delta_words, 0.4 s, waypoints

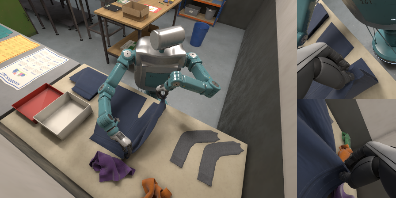R -65 815 243, 13 88 -46, 81 -36 -45, 1, tips 16 43 122, 22 59 126, 5 58 125. L 156 740 597, 23 97 -12, 84 -26 -47, 0, tips 17 -43 122, 20 -57 125, 5 -55 124. Base. Camera 1684, 6 79 61, 100 -7 0

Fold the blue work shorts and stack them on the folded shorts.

R right 0 close 1t504532481i497473486m500486493 L right 0 tipaway 0t504467481i499526488m500510494 B471452500
